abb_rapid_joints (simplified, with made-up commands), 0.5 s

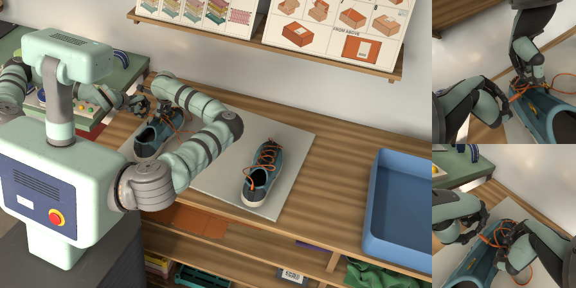R joints 94 37 -74 92 90 -84 105, 555 23 106, -25 19 -95, 97 6 -24, 6, tips 15 26 90, 15 53 91, 6 37 62. L joints 80 59 -77 120 45 -72 125, 552 80 93, 19 -34 -92, -98 -4 -19, 0, tips 14 -33 90, 16 -44 92, 6 -38 52. Torso joints 165. Base. Camera -445 -619 1123, 66 28 -70, 43 -90 5
T_ROB_R: MoveAbsJ [93.5,36.7,-74.1,92.0,90.2,-83.5,104.5], v10, fine, tool0;
T_ROB_R: g_MoveTo 6.3;
T_ROB_R: Set_thumb [14.7,25.9,90.3];
T_ROB_R: Set_index [14.8,53.1,91.1];
T_ROB_R: Set_middle [5.6,36.7,62.2];
T_ROB_L: MoveAbsJ [79.6,58.7,-77.1,119.8,45.1,-71.6,125.2], v10, fine, tool0;
T_ROB_L: g_MoveTo 0.0;
T_ROB_L: Set_thumb [14.2,-32.8,90.2];
T_ROB_L: Set_index [16.2,-43.6,91.7];
T_ROB_L: Set_middle [5.7,-37.7,52.5];
Set_torso [165.0];
Set_base [0.0,0.0,0.0];

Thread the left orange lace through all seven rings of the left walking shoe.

T_ROB_R: MoveAbsJ [97.1,31.0,-76.7,87.6,91.8,-88.3,110.8], v50, fine, tool0;
T_ROB_R: g_MoveTo 6.2;
T_ROB_R: Set_thumb [14.5,25.4,90.3];
T_ROB_R: Set_index [14.2,52.8,91.0];
T_ROB_R: Set_middle [5.1,36.8,62.0];
T_ROB_L: g_MoveTo 0.2;
T_ROB_L: Set_thumb [16.6,-47.7,81.2];
T_ROB_L: Set_index [19.0,-29.2,80.3];
T_ROB_L: Set_middle [5.7,-37.7,52.4];
Set_base [0.0,-0.1,0.0];
